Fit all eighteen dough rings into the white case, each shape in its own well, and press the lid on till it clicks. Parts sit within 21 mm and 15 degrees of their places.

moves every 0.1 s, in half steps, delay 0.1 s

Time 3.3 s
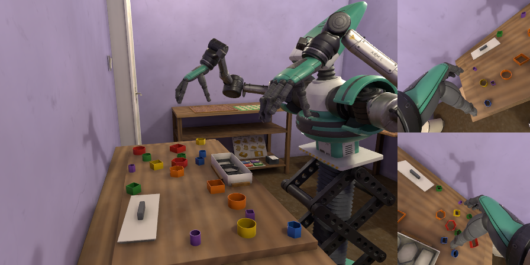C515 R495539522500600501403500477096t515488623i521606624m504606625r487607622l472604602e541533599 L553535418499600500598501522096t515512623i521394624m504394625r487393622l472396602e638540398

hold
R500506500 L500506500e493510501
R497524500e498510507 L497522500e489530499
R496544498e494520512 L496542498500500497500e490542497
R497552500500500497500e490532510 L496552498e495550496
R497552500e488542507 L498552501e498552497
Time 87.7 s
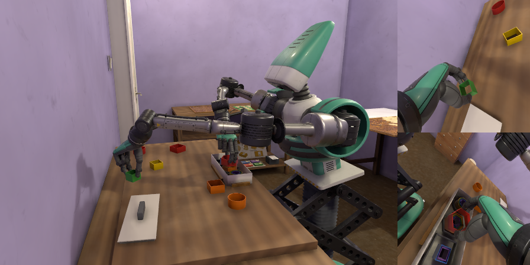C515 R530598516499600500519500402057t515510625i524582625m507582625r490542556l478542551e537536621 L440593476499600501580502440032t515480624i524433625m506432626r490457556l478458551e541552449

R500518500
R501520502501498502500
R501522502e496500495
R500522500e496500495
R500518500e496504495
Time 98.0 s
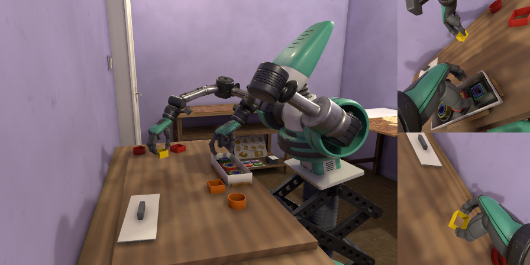C515 R462594533500600500428500431039t515518624i524572625m507572625r490542556l478542551e534536616 L523595528498600499597502523068t515494624i524411626m506411625r490460565l478460559e552519451

R582498502500462500500 L487500431l501501501e524498436
R584500503500462500500 L487502431502500499500e527502434
R584500503500460500500 L487502431
R582500502500460497500 L487500431
R582502502500462497500 L487502431499500498500
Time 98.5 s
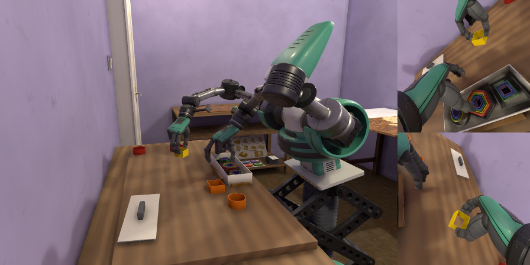C515 R485594533499600499456499410039t515518624i524572625m507572625r490542556l478542551e541541627 L519595509498600500597502523087t515504624i524402625m506402625r490460566l479461560e559521433

R582500502500462500500 L487502431
R584500501500462500500e523510523 L487502431e539514442
R585500502500462497500e519506518 L487500431500498500500e542512447
R585500502500462497500e518508516 L487500431e545514447
R580502501500462500500 L488502433502500499500e546518452
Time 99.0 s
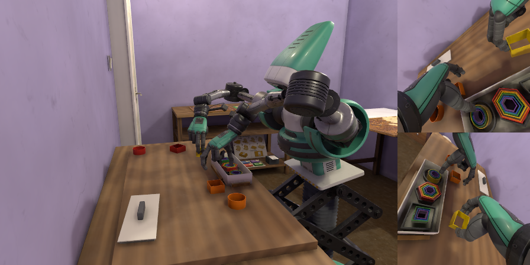C515 R505594534499600499486499401039t515518624i524572625m507572625r490542556l478542551e546543632 L516596492499600500597501523087t515504624i524402625m506402625r490460566l479461560e567524420

R574504501500464500500 L489500437
R564504501502470499500 L491500449
R550504502500478497500 L493502462
R530504502499486498500 L496500478
L498498491
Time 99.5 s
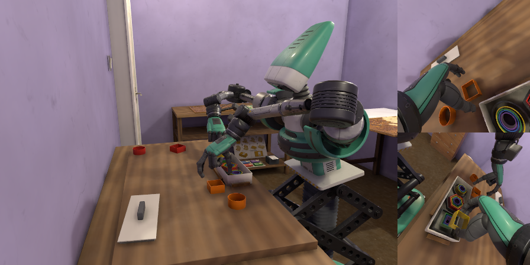C515 R524595534500600498517498401039t515518624i524572625m507572625r490542556l478542551e550546635 L513596477499600500597500523087t515504624i524402625m506402625r490460566l479461560e578530408

R502500499
R500498500502500499500 L500500500
hold
R500500500 Lm500501500
R506504501500498500500 L500508500499500498500t500494500i500506500m500506500
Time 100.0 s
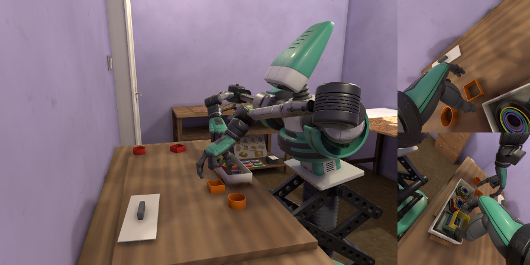C515 R524595534500600499518499402039t515518624i524572625m507572625r490542556l478542551e549546635 L513596476499600500597501523087t515504624i524402625m506402625r490460566l479461560e579530408

R515508506499494498500 L500520500499502498500t500488500i500511500m500512500
R515510506499494498500 L500532500t500489500i500511500m500512500
R508512504502496499500 L500536500t500489500i500511500m500512500
R503516500 L500532500t500489500i500512500m500512500
R500518500500500500500 L502524499t500490500i500512500m500510500
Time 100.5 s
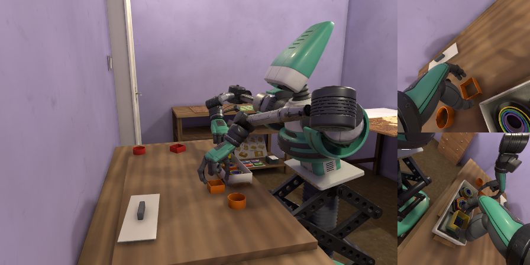C515 R527597535501600499522499402039t515518624i524572625m507572625r490542556l478542551e550548635 L512603476500600500597500522057t515490625i524417626m506418625r490460566l479461560e576533408

R497518500498502501500 L502516499t500492500i500505500m500505500
R497516500500506500500 Lt500501500i499500500m500501500
R498520501500506500500 Lt501496499i499502499m500502499r500499499l500500499
R500524500 Lt501491499i499505499m500505499r500500497l500500497
R500520500 Lt501489499m500505499l501500497
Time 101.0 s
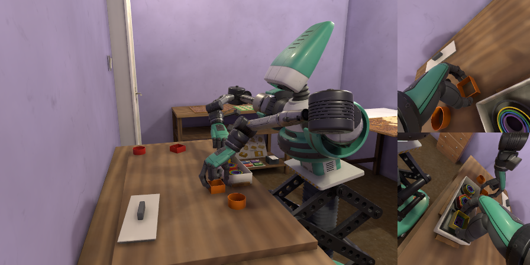C515 R526603535501600498519498402039t515518624i524572625m507572625r490542556l478542551e550549636 L513606476500600500597500522048t515486624i523423625m506424625r490460565l479461559e576533408

R500514500 Lt501488499i500506500m500506499r500500497
R500508500 Li500507500r500500497l501499497
Lr500500497
Lm500506499r500500497l500500498
Li499506499r500500497l500500498
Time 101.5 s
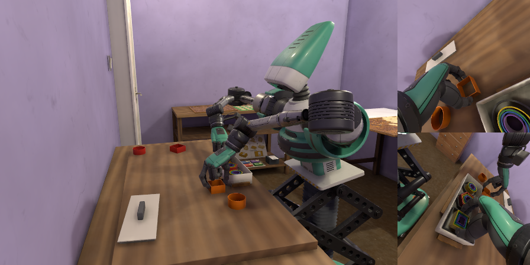C515 R527605535501600498519498402039t515518624i524572625m507572625r490542556l478542551e550550636 L513606476500600500597500522046t515486625i524424626m506424625r490460560l479460555e576533408

Rt501510499r500501500
Rt500505499i500497499m500497499 L500492500e504488502
Rt500500499i500501500m500501500r500499500 L501476502t500488498r500499498l500499498
Rt500499500r500499500 L500460503
R500504503t500498500i500501500m500501500 L498450501
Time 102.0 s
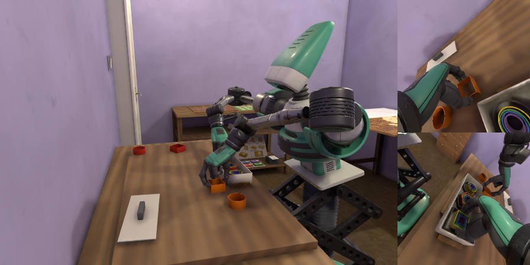C515 R527605535501600499519498402041t515518624i524573625m507574625r490542556l478542551e550550636 L513602476500600500597500522046t515486624i524424626m506424625r491460557l479460552e577531409

R500500503t500497500i500502500m500502500 L500452500i500506499r499498499l500499499
R500494503t500496500i500502500m500502500 L501464502
R498480501i500502500 L498478501
R500460500t500496500i500501500e501486502
R503454500t500499500i500502500m500502500r500499502l500499501e506484498
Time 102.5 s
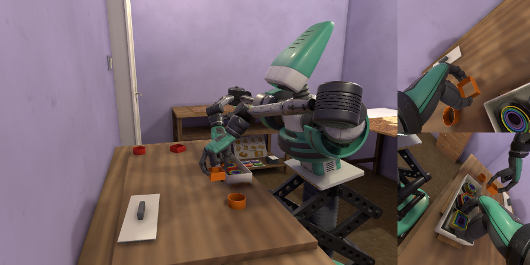C515 R526604535501600498519498402046t515515624i524576625m507576626r490542556l478542551e550550636 L513593476500600500597500522046t515486624i524424626m506424625r490458556l478459551e579529408

R502458499t500502501r500499506l501497503e503488500 L502500499
R500472500l500499504e502492499
R500486500l500499503
Rm499500500r500500502l500501504
Rr500500502
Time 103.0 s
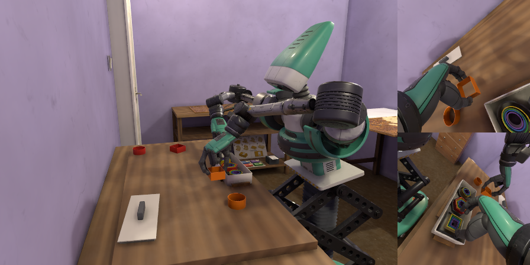C515 R526595535501600498519498402047t515516625i524578625m507578626r490541562l478540555e551547636 L513593476500600500597500522046t515486624i524424626m506424625r490458556l478459551e579529408

Rr500500502l500500502
R487500513500508500500t500494500i499506500m500506500r500500502l500500501 L503500513
R466500534500518500500t500489500i499512500m500511500r500500502 L507500535e477482523
R446502557500526500500t500484500i500516500m500515500l501500501 L510500555e464474535
R433502570502532499500t500483500i500515500m500517500r500500501 L513500569500502500500e457474546
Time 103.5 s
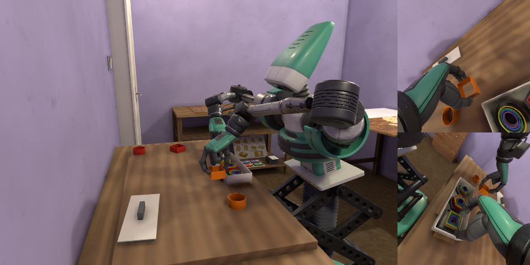C515 R522595539501600498510498401064t515508625i523587626m506586626r490540565l478540558e555549639 L514593481500600500597500522046t514486624i524424626m506424625r490458556l478459551e575526413

R428502574502536499500t500487499i500511500m500513499 L514500573
R428500574501536502500i500507499l500499501 L515502572
R427498572501536502500i500503500 L512500571
R428498574503538500500m500501500 L514500573500502500500
R426498575503538500500 L514500573e464480564
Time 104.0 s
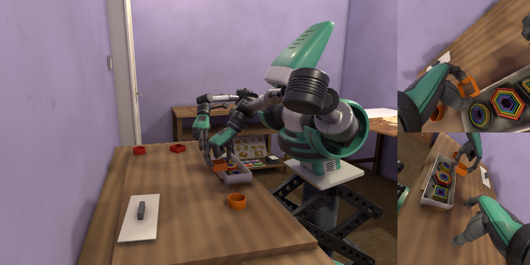C515 R504596557501600499481499402094t515492624i524602625m506602625r490540566l478539559e562553643 L517594498500600500598500522046t514486624i524424626m506424625r490458556l478459551e565522424

R425498573501536502500 L516500573502502499500
R427500572501536502500 L514500573
R428500574501536502500 L514502573t502488499r500499500
R430500570501534502500 L513502569
R435502563501532502500 L514500563501502502500e482494562
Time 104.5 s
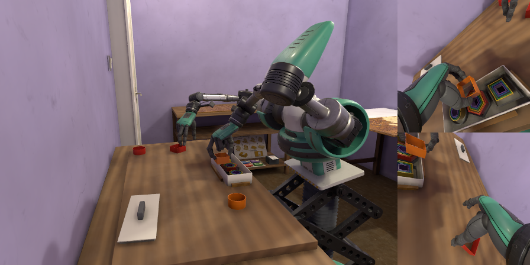C515 R482596579501600500446500416095t515492624i524602626m506602625r490540566l478539560e564555644 L521594520501600500598499521046t515486624i524424626m506424625r490457556l478459551e554519446

R445502553501528502500 L512498554
R459504542501522502500 L509498541
R476504524501514502500 L507500525
R491502507
hold
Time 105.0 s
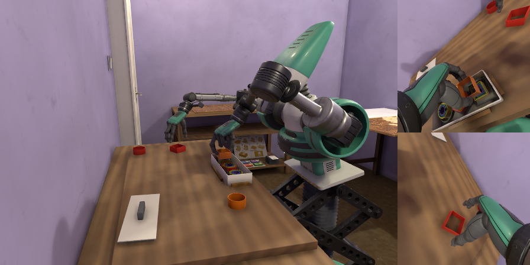C515 R471597590500600500430500429095t515492624i524602626m506602625r490540566l478539560e562554643 L524594531500600500598500520046t515486624i524424626m506425625r490457556l478459551e552518455

hold
L500500500
hold
R501502502t500505501i500499500m500496501 L501500504
R500514500t500511501i500493500m500490501 L505504516497502500500
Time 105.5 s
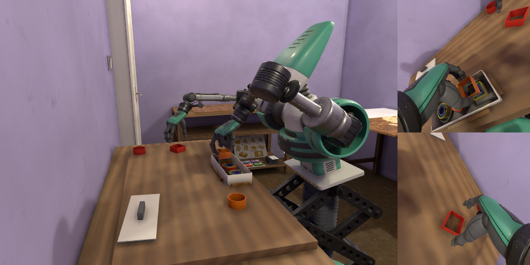C515 R471597590500600500430500429095t515492624i524602626m506602625r490540566l478539560e562554643 L524594531500600500598500520046t515486624i524424626m506425625r490457556l478459551e552518455

R502528499499498498500t500513500i500490500m500488500 L508508527496504501500
R502536499t500510499i500490499m500489499 L505512519t500487498
R500538500t500509499i500490499m500489499 L502514506
R500530500t500511500i500489500m500488500 L500516500
R502520499t500506500i500489500m500495500 L502516499t500488499
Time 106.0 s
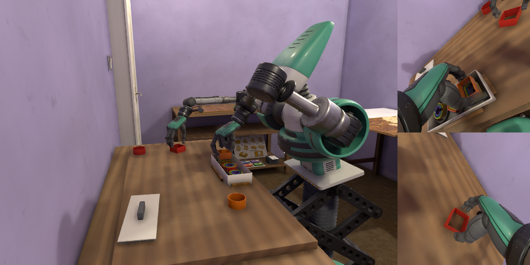C515 R471605590501600500431500428061t515509624i524586625m506584625r490540566l478539560e562556643 L525597535500600498598500518046t515486624i524424626m506424625r490457556l478459551e550520460

R500508500t500499500i500495500m500501500 L501516502500502500500
Rt501502500i500501500m500499500 L500518503
Rt501508500i500499500m500496500r500500499l501500499 L500514503
Rt501513499i500496500m500494499r500500497l501500497 L498508501e501498504
Ri499495500
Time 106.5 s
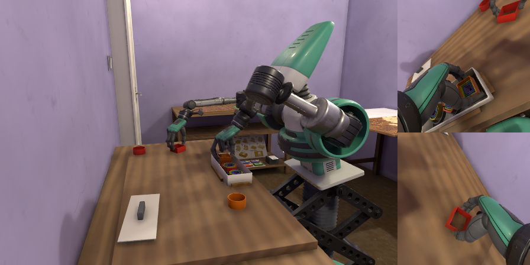C515 R471607590500600500431500428055t515512624i524582625m506581625r490540565l479539559e562556643 L525601536500600498599500517046t515486624i524424626m506424625r490457556l478459551e549521461

Rt500512499i499494500m500493499r500500497l501500497
Rr500500497
Rl500500498
Rr500500497l500500498
hold
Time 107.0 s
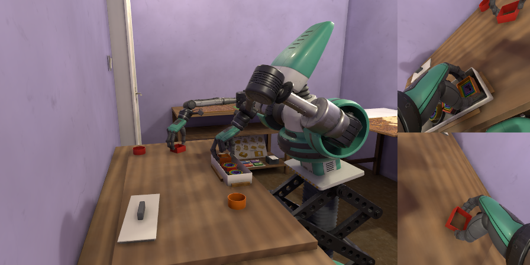C515 R471607590500600500431500428054t515512624i523581626m506581625r490540560l479539554e562556643 L525602535500600498598500517046t515486624i524425625m506425625r490457556l478459551e549521461

R500498500r500501497l500501498 Lt501491499i500504499m500504499
R500484500 L502502499t500497500i500501500m500501500
R502468499 Lt500501500i500499500m500499500
R502454499r500501498l500501499e500490500 L500502500t500501500i500499500m500498500
R502450499e498488501 Lt500502500i500498500m500498500
R500456500e497490500 L500498500t500502500i500497500m500497500
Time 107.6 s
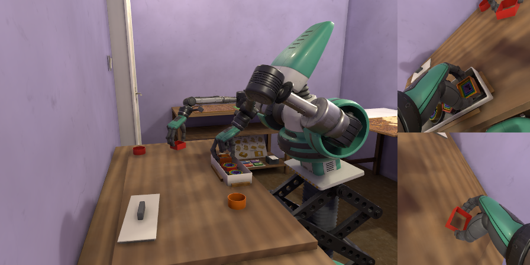C515 R471601590500600500431500428054t515512624i523581626m506581625r490541557l478541552e562555643 L525602535500600498598501517049t515488624i524423625m506424625r490457556l478459551e549521461

R500472500r499502499l500501499e497496500 L500492500m500496500
R500486500e498498501 L500478500
Re498498501 L500468500t500499500i500498500m500498500r500501502l500501501
L500468500t500498500r500503504l500501503
L502476499r500502506l501502506
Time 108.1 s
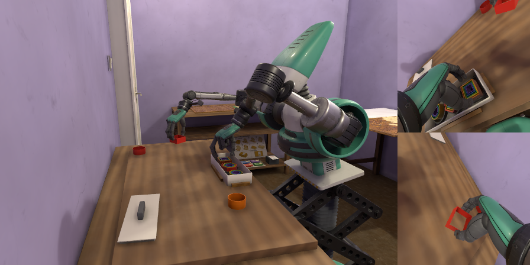C515 R471594590500600500431500428054t515512624i523581626m506581625r490543556l478542551e562553643 L525597535500600498598501517054t515489624i524420625m506420625r490458557l478459551e551519460

L502486499r500501503
Lr500500502l500500503
Lt500499500i499500500r500500502l500500503
Ll500500502
R505498496500498500500 L498500494500502500500t500503500i500497500m500496500r500500502
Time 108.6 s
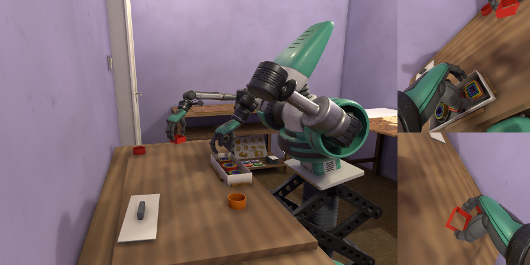C515 R471594590500600500431500428054t515512624i523581626m506581625r490543556l478542551e562553643 L525595535500600498598500517053t515488625i524419625m506420625r490460562l478461557e551518459

R518498478500490500500 L489500470500510500500t500509500i500491500m500490500r500500502l501500501
R536498459500480500500 L482500441500518500500t500514500i500486500m500486500r500500502
R550496444500472500500 L475502416502526499500t500516500i500487500m500484500
R556498436500470500500 L475502403502530499500i500489500r500500501e541516380
R560500433500468500500 L479502398502532499500i500494500e555522376
